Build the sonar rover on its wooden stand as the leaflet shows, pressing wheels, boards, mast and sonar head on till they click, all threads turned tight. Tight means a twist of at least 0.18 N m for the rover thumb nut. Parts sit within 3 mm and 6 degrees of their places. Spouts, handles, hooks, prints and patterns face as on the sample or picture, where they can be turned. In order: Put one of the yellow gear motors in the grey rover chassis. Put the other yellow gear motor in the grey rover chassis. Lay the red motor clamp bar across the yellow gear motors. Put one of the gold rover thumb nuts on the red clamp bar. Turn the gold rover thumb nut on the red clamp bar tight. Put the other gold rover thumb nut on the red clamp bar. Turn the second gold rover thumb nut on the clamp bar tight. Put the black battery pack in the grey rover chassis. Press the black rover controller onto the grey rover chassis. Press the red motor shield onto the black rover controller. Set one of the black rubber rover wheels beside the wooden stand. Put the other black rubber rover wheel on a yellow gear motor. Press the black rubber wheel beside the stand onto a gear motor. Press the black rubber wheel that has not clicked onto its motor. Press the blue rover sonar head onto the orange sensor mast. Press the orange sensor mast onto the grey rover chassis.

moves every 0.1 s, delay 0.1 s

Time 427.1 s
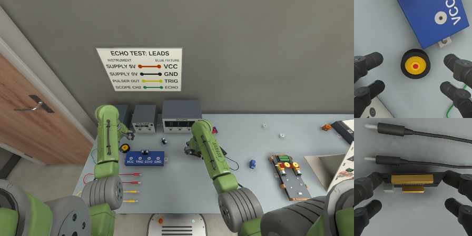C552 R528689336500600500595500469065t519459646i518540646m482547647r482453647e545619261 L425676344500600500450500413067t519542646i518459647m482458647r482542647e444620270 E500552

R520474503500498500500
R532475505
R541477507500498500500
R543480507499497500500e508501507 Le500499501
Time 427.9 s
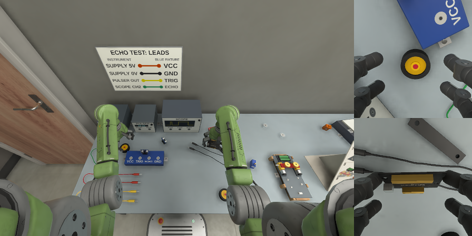C552 R555670341499600500597501476065t519459646i518540646m482547647r482453647e551614264 L425675344500600500450500413067t519542646i518459647m482458647r482542647e444618269 E500552

R546481501500497499500
R545481499500497499500
R545480496500497499500
R544479493500497499500
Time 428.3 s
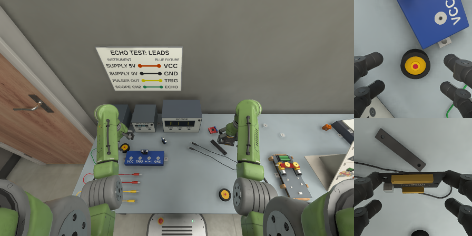C552 R572664341499600500598501479065t519459646i518540646m482547647r482453647e555612267 L425675344500600500450500413067t519542646i518459647m482458647r482542647e444619270 E500552

R543479490500497499500
R542480487500497500500
R542482483500497500500
R541484479500497499500
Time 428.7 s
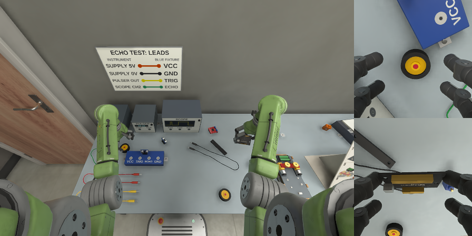C552 R592654337499600500599501484065t519459646i518540646m482547647r482453647e561607268 L425675344500600500450500413067t519542646i518459647m482458647r482542647e444619269 E500552

R540487474500496499500
R539491471500496499500
R537497469499497500500
R536502467499497500500
